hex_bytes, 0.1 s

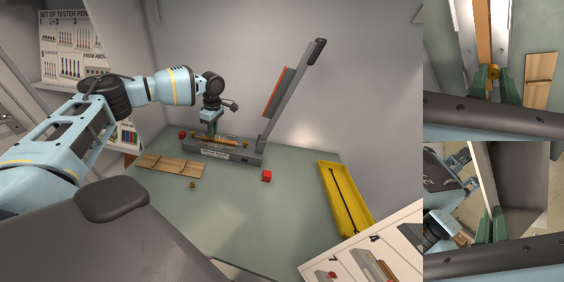R 398 204 -73, -47 87 -16, 82 50 28, 3. L 5 364 504, 1 100 0, -52 1 -85, 20. Base. Head 37 39. Camera 484, 0 63 78, 100 0 0

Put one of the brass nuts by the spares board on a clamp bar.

800800800800800800FF38497587F47FD7F15EEFF9800800800800800
